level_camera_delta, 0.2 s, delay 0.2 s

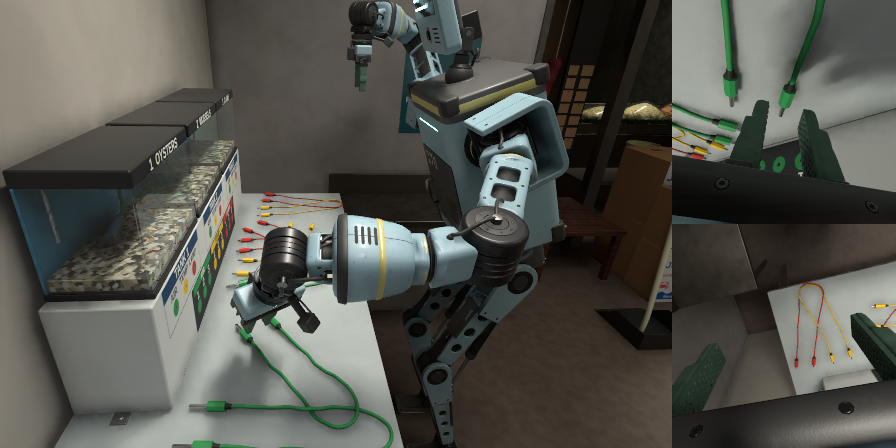R 83 144 1387, 0 100 0, 7 0 -100, 110. L -131 479 591, -31 87 38, -77 0 -64, 27. Base. Camera 545, 1 42 91, 100 -3 0

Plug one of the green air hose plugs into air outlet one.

R500500500 L497503502500500500500 B500500500
